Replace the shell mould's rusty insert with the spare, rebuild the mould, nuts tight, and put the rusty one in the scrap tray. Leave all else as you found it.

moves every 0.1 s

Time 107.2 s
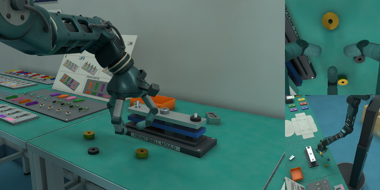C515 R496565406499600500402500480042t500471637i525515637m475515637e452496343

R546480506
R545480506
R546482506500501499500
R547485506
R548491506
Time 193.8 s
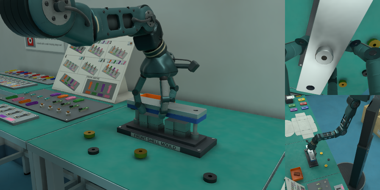C515 R514559423501600499429500430062t500452654i524514655m463521654e463496357

hold
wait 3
R499497499
hold
hold
hold
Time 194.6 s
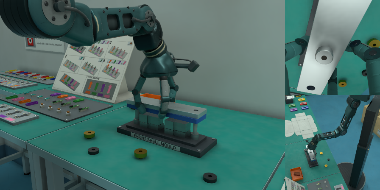C515 R514559423501600499429500430062t500452654i524514655m463521654e462496356

R500500499499502499500
R500502500499503499500
R500504500499503500500
R499505499
R499505498
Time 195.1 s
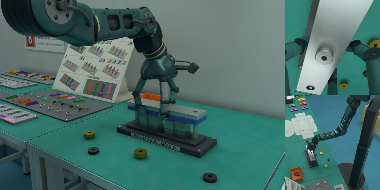C515 R514560423502600498427500431062t500452654i524514655m463521654e463496358

R499508498t500516497m503498497
Rt500524495m504498496
Rt500532491m505497495
Rt500538489m507496496
Rm510494497
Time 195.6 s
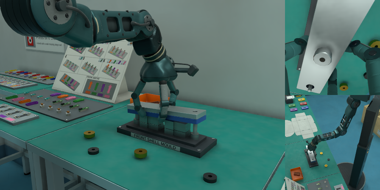C515 R514562423502600497427500431062t500452653i523513654m462522651e463496358

Rm512493499
hold
hold
R500499499502501501500
R500496499503501502500
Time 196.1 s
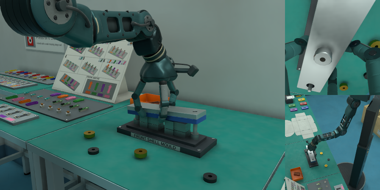C515 R514562423502600498428500431062t500452653i523513654m463521652e463496357

R500494499504501502500
R500492499504501502500
R500492499504500502500
R501492498504500502500
hold
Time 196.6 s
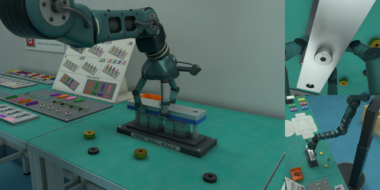C515 R514560422498600504428501430062t500452653i523513655m463521652e463497355

R500496499
hold
hold
R500496500500500499500
R500496501499500498500
R500497501499500498500
